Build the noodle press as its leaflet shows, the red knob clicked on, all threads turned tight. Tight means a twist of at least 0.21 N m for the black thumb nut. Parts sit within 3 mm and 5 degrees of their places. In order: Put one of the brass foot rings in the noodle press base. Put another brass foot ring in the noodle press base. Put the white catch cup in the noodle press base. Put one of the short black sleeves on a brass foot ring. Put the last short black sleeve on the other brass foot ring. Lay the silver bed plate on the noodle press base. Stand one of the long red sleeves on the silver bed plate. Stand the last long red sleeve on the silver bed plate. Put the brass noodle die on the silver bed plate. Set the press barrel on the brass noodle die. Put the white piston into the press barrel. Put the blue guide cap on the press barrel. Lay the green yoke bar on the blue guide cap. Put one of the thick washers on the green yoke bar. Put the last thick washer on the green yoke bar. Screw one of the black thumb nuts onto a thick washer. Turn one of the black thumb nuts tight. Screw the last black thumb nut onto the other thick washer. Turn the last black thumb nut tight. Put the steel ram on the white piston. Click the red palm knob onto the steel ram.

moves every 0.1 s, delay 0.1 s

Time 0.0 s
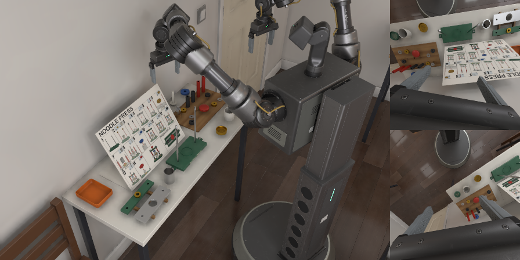C541 R573722644500600500420500440110e642641645 L468735607500600500420500440110e489663548

hold
R500497500 L500497500
R500490500e500491500 L500490500e500491500
R500481500e500482500 L500481500e500482500
R501475500e500476500 L501475500e500476500
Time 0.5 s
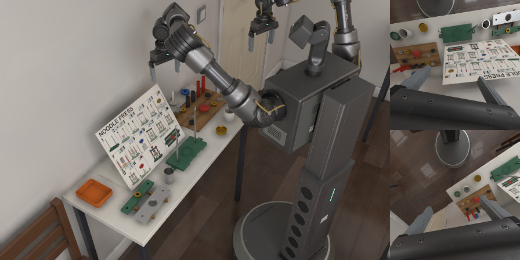C541 R573719644500600500420500440110e643638644 L468731607500600500420500440110e490659548

R501476500e500476500 L501476500e500476500
R500481500e499478501 L501480500e499478500
R500489500e499485501 L500488500e499486499
R500496500e500494501
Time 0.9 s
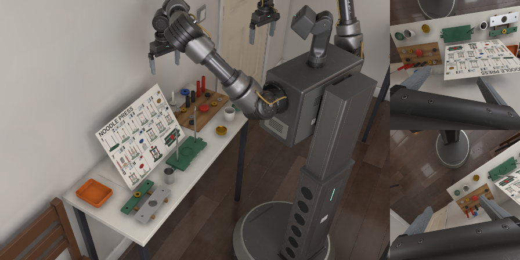C541 R573711644500600500420500440110e643631644 L468724607500600500420500440110e490652548

hold
hold
hold
R500499500500523500500 L501499500500523500500
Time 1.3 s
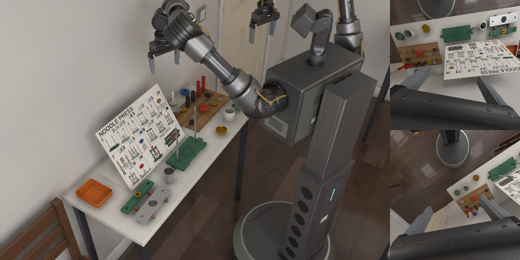C541 R573711644500600500420500440110e643630645 L468724607500600500420500440110e489651548

R500499500500546500500 L500500500500546500500
R500500500500559500500 L500500500500559500500e509492500
R500501500500561500500 L500500500500561500500e506494500
R501500500500562500500 L500499500500561500500
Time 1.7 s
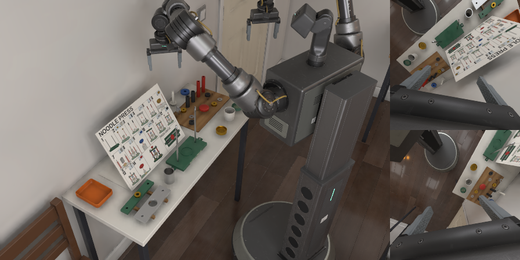C541 R573711644500600500400500506110e641632649 L468724607500600500400500506110e492649548

R501500500500562500500 L500500500500562500500e500500500
R500500500500561500500 L500500500500561500500
R499500500500561500500 L500500500500562500500e498502499
R500500500500560500500 L500499500500561500500
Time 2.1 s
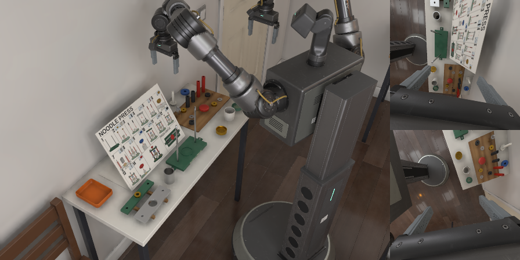C541 R573711644500600500431500572110e640634653 L468724607500600500430500572110e492649548

R501501501499557501500e499506511 L500500500500561500500e498502499
R505508508499541502500 L501500500500560500500
R511515518499523504500 L501500500500560500500e501499499
R517525529500514506500 L501499500500561500500e500500500
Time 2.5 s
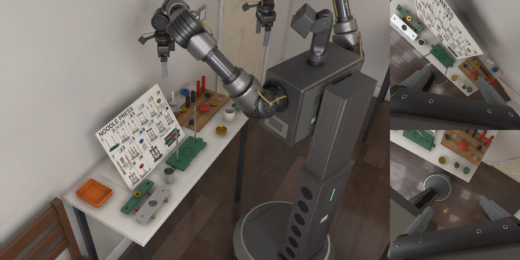C541 R574713646498600500490500600110e640636658 L468724607500600500506500600110e492649548

R522532537500514509500 L501499501500562500500
R524536541500515510500 L501499501500561500500e499501500
R524536542501515510500 L502501501501558501500
R524537542502516510500 L507508502503540502500e491506490
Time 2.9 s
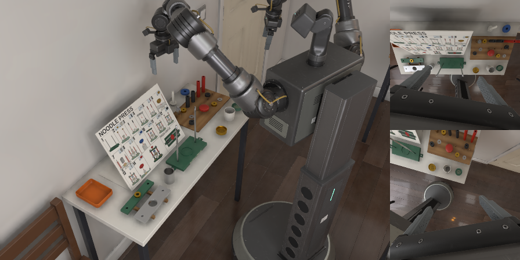C541 R583725661487599501510500600110e652644673 L468724608500600500578500563110e492648548

R524536542502516509500 L513517503505519503500e484513483
R524536542502516509500 L522527505509508504500e475524477
R524536543503516509500 L528534508512506505500e471530475
R524536543504516509500 L533538509514507505500e471535478
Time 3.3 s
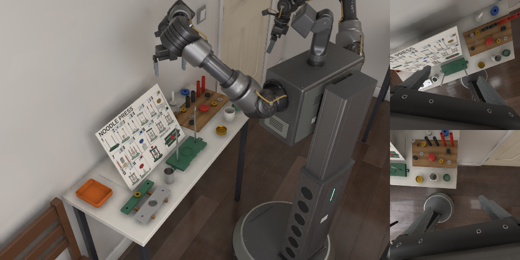C541 R593742680474596509534501594110e670660688 L476733610495599511593501536110e483656540

R523533540504515508500 L535538510515507504500e474535485
R519527533504512507500 L535538510515507504500
R513519524503509505500 L533534509514507503500
R508511513 L527528507511506502500
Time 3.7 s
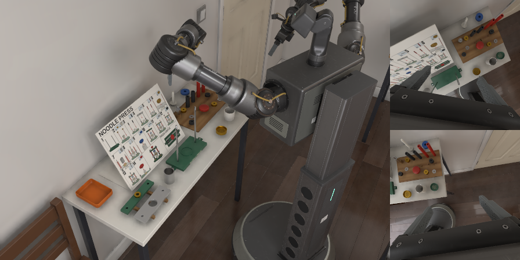C541 R601753693467593518549501587110e681672693 L490748614491595531596501527110e475668536

R503503505501502501500 L519520505508504501500
R500500500 L510511502
L504505500502501500500
hold
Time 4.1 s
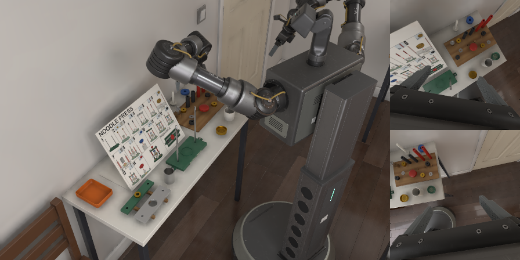C541 R601754694466592519551500586110e682673694 L495753615491592538597500524110e473671538

L500500500
hold
B500500498
B500500493
B500500484
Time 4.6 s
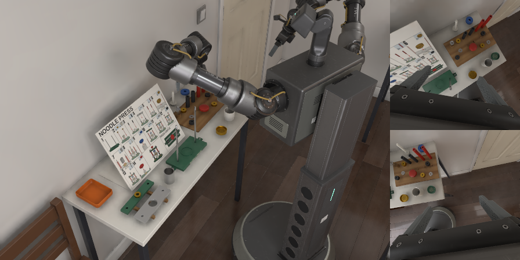C541 R602754694466592520551500586110e682673694 L495754615491592538597500523110e473671537

B500500475
R502500501 B500500467
L501500502 B500500460
B500500453
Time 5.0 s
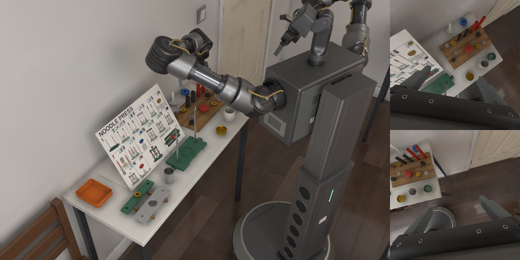C541 R613754695468592522558500581110e696673686 L500754625494592539599500515110e472671552

B500500446
L501499500 B500500441
B500500434
R501500500 B500500429
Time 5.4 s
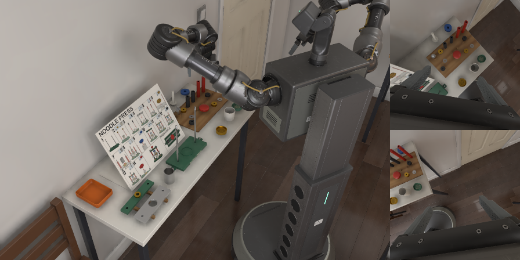C541 R633754695472592527569500572110e711673676 L511754642500592539600500501110e472671571

R502500500 B500500425
L501500500 B500500423
B500500420
B500500418
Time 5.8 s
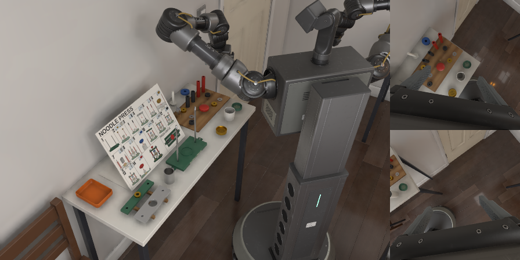C541 R667754687479592533585500553110e740673645 L535754667510592538597500476110e481671612

B500500416
B500500417
B500500420
B500500419
